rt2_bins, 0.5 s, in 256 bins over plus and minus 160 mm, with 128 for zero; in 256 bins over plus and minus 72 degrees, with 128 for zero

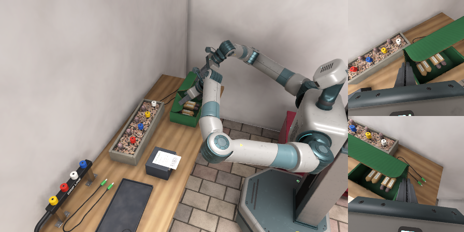R 707 -179 968, 61 13 -78, 32 -94 9, 2. L 709 69 968, 61 -14 -78, -35 -93 -10, 2. Base. Camera 383 1037 1769, 27 -70 -66, -94 -35 -1

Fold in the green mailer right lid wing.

0 121 140 122 139 121 97 255 121 117 122 117 121 159 255 128 128 128
